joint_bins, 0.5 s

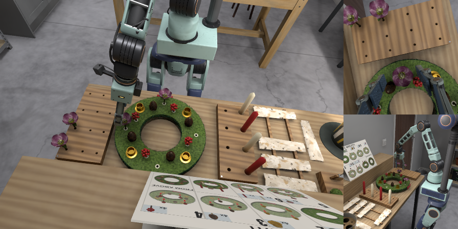R joints 16 25 1 110 -18 42 86, 471 -175 119, 1 -21 -98, -100 -5 0, 72. Torso joints 426. Base. Camera 853 7 716, -56 0 -83, -11 99 7

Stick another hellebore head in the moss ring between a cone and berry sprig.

160 143 123 90 140 143 84 134 128 128 128 128
